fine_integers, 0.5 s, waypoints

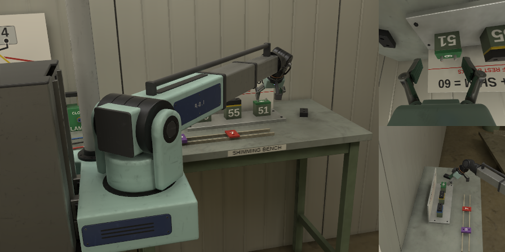R 650 740 106, 7 61 -79, -99 12 1, 82. Base. Camera -3 -839 578, 18 93 -33, 98 -21 -4
65001,74043,10560,-17099,19389,6018,8218,0,0,0

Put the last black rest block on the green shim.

80468,73659,8603,-14610,22454,3891,5018,-2,-3,0
